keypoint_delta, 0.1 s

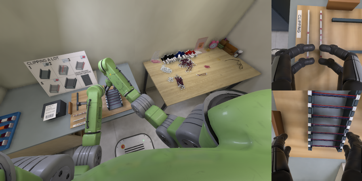R -167 622 400, 0 100 0, -91 0 -41, 126, tips 19 -78 144, 18 79 144, -18 78 144, -18 -79 144. L -339 655 234, -47 88 -11, -31 -5 95, 8, tips 18 12 131, 18 -12 131, -18 -12 131, -18 12 131. Base. Camera 710, 0 85 53, 100 0 0

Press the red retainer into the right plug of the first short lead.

R471514489499499502500500501t500500500i500499500r500500500 L461512473502501492502499493t500500500i500500500m500500500r500500500 B500500500
